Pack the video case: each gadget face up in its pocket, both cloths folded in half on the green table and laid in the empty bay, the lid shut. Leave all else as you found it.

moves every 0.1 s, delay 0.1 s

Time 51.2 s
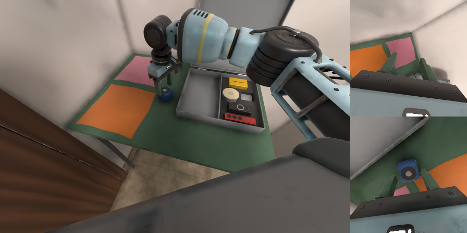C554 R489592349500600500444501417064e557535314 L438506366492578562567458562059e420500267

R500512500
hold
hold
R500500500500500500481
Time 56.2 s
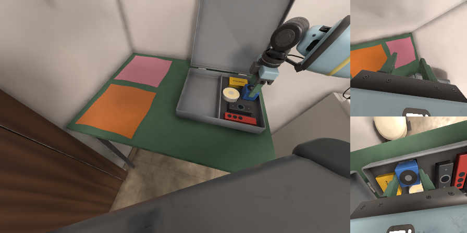C554 R581591346500600501475501403052e629536285 L439506365492578562567458562059e421500267

R500506500
R500505500
R500505500
R500504501
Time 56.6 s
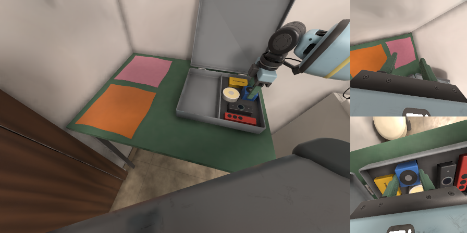C554 R581594346500600501475501403052e629537285 L439506365492578562567458562059e421500267

hold
hold
R500500500500500500500
hold
hold
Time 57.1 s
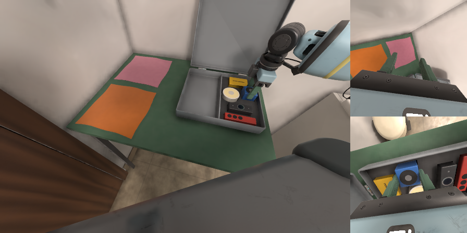C554 R581594346500600500475500403052e629537285 L439506365492578562567458562059e420500267

hold
R500500501500500500510
R500500501500500500508
hold
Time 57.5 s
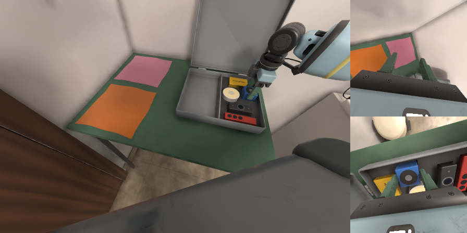C554 R581594346500600500475500403062e628537285 L438506365492578562567458562059e420500267

hold
hold
R500494499
R500486499
R500477500
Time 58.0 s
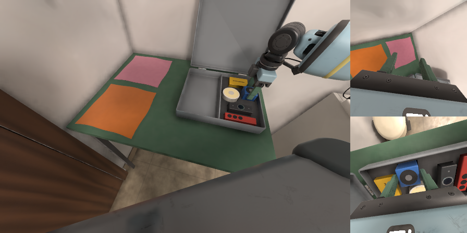C554 R581593346500600500475500403060e628537285 L439506365492578562567458562059e420500267

R500471500
R500473499
R500479499
R500488500
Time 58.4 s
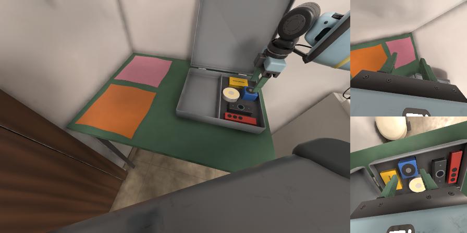C554 R581582346500600501475500403060e628534285 L439506365492578562567458562059e421500267

hold
hold
hold
B497499498
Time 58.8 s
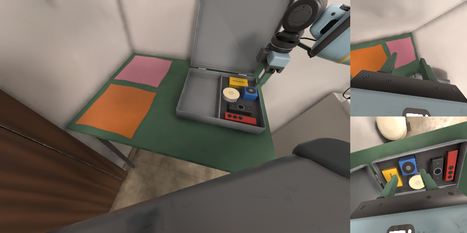C554 R581579346500600500475500403060e628533285 L439506365492578562567458562059e421500267

B487495492
B473489485
B464485479
B463484479
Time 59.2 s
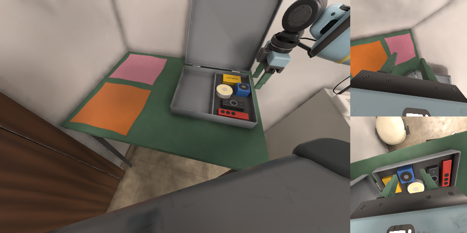C554 R582579345500600500475500403060e626533287 L439506366492578562567458562059e419500268

B473488484
hold
hold
hold
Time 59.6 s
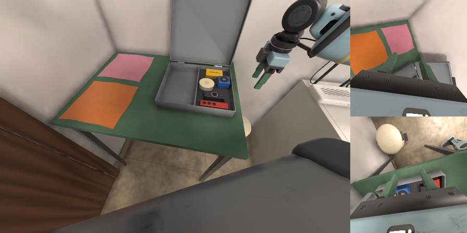C554 R581579346499600501475501403060e628534286 L438505365492578562567458562059e420500268

hold
hold
hold
hold
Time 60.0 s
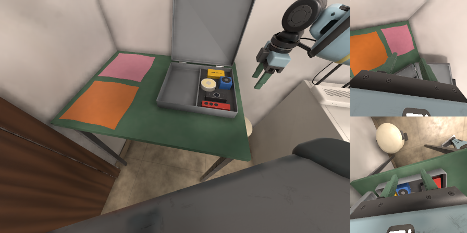C554 R581579346500600500475500403060e628534286 L439505365492578562567458561059e420500268

hold
hold
R498500500 L499502499
R487500499500500501500 L493512498498498500500
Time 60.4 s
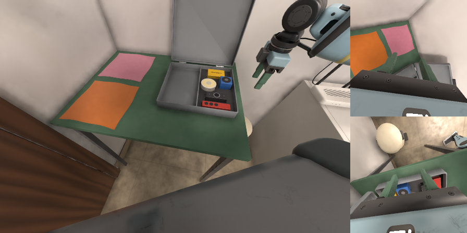C554 R581579346500600500475500403060e628534285 L439506365492578562567458562059e420500267

R473500499500500502503 L485524496495495501503
R458501498501500504500 L477537493493492502500
R448501497501499505500 L473546490491490502500
R444501497501499505500e477498521 L471549489491489502500
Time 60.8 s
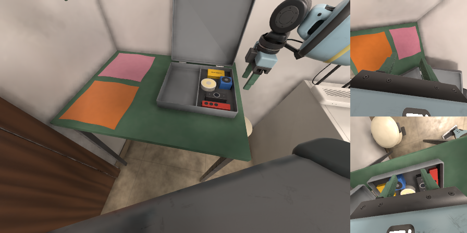C554 R568579345496600501475500403063e624534289 L431518363485582555562464570062e415504267

R444500497501500505500e475496521 L471549490492489502504
R444501497501500505500 L471549490492489503500
R444501497501500505503 L471550489491489504500
R444500497501499505500 L472549489492489504500
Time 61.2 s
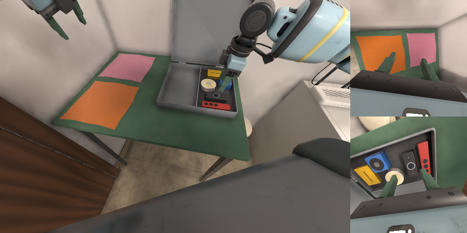C554 R543580344489599503476500403063e614534298 L419540359474588541550476583066e406513267

R444501497501499505500e469499518 L472549490493489504503e491517500
R444501497502500505500 L472548490493489504500
R445500497502500505500 L471547490493489505500
R444500497501499506500 L472547490493489505500
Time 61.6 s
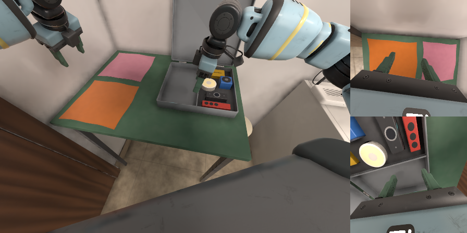C554 R519580342482598505476500403066e600533306 L406560354463589526537489592069e402521267

R444501497501499505503e461501513 L473548490494490505503
R444501498501500505500e459499511 L478547492495492505500
R444500497502500505500e458500509 L484544494497494504500
R445501497502500505500e460502506 L492538497499496502500
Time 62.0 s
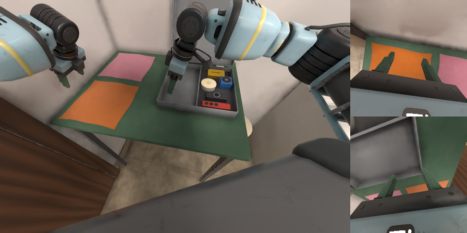C554 R494580341474596506477500403069e583534312 L396581350454588512524499597072e401531268

R445501497501500505500e457503504 L497530499
R444500497501499506500e455502502 L500515500500500500500
R444501497502499506503 L500505500
R445500497502500505500
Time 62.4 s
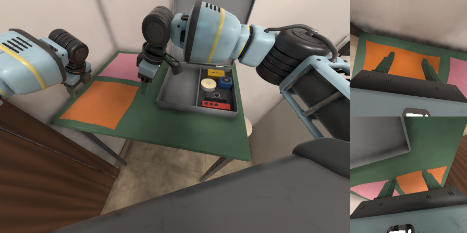C554 R470581340467594507478500403069e564535314 L394592349453587511522500598072e402537269

R446502497501500505500
R451509497501499505500
R459518498502500504500e464508492
R475523500
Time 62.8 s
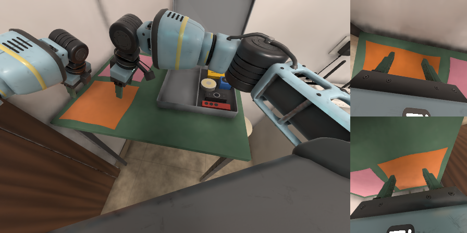C554 R448583339461592508478500402072e544538311 L394592349453587511522500598072e402537269

R490524501
R499515501500500501500
R500506500
hold
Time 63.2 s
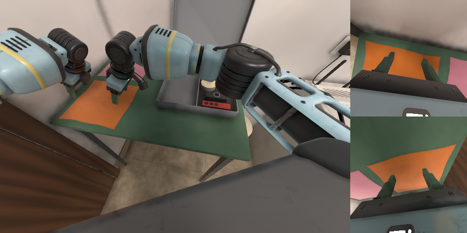C554 R443591338460591509478500403072e538541309 L394591349453587511522500598072e401537268

R500500500
hold
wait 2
R501505499 L500505499
R502515498500499500500 L500515497
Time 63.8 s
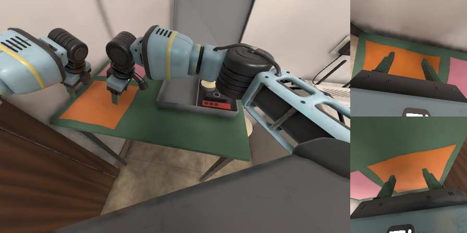C554 R443591338460591509478500403072e538541309 L394591349453587511522500598072e401537268

R503522497 L499522496
R503523497 L499523497500499500500
R501518498 L499517498
R500511499 L499510499
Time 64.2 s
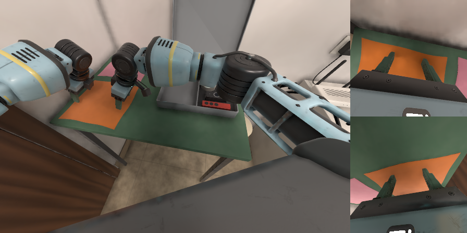C554 R444599337460591509479500402072e540546309 L394599348453587511521500598072e401541268

R499505500 L498505500
R498504501
hold
hold
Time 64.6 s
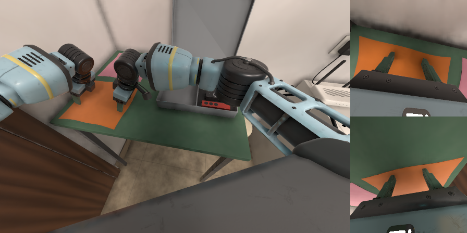C554 R444602337459591509479500402071e539548309 L394601348452587510521500598072e401542268

hold
L498505500500500500500
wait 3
L498506500499500500500
hold
hold
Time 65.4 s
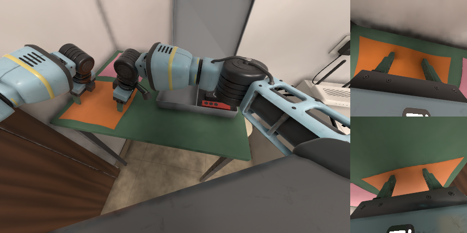C554 R444602337459591509479500402071e539548309 L394601348452587510521501598072e401542269

hold
R498505500
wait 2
R498505501500499500490 L498505500499500500490
R498505501499499500490 L498505500499500500490
R498505501500500501490 L498505500499500501490
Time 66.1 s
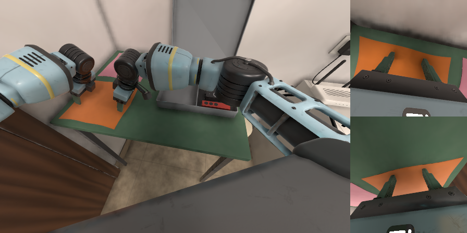C554 R444602337459591508480500402063e539548309 L394601348452587510521500598066e401542269

R499505500500500501490 L498505499499500501490
R499505499500500500490 L498505499499500501490
R499505500500500500490 L498505499499499500490
R499505500500500500490 L499505499499499500490
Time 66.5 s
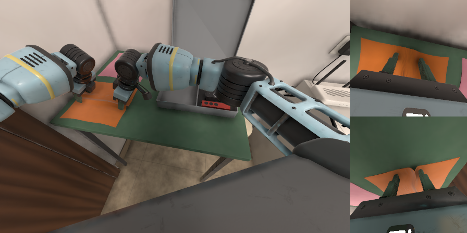C554 R443602337458590509479500402045e539548309 L394601348451586510521500598049e401542269

R500505501499500501490 L499505499499500501490
R500505501500500501490 L499505499499500501490
R500505501500500500490 L499505499499500500490
R500505500500500500490 L499505499499500500490
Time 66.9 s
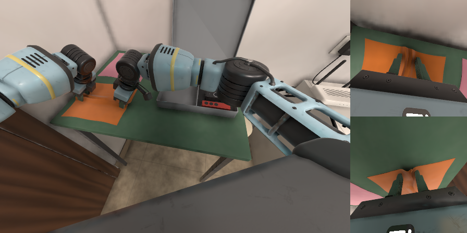C554 R443601337456590509479500402026e540549310 L394601348450586510520500598030e402542269

R500505500499500500490 L499506499499500501490
R500505500499500500490 L499506500499500501490
R500505500500500500492 L499506500499500500490
R500505499500500500493 L499506499499500500492
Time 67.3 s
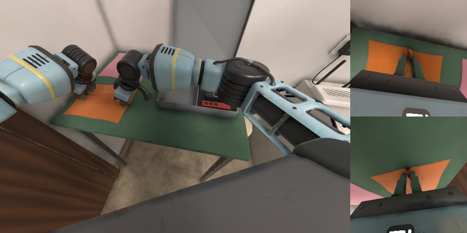C554 R443601337456589509479499402007e541549310 L394601348449585510521501598012e402542269

L499506499499500500494
hold
hold
hold
R505494502500500498500 L504495501500500499500
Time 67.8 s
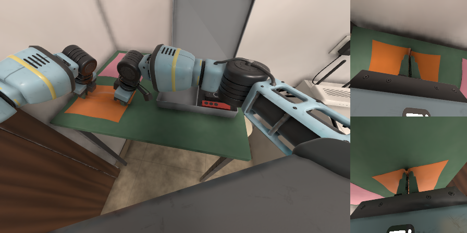C554 R443601337455589509479500402005e541549310 L394601348448585510521501598004e402542269

R511483504500500497500 L510485503500500497500
R516473507501500497495 L516473506500499497500
R521470508502499497500 L521470506500499497500
R526471512504497498500e521480506 L525470506501497498500
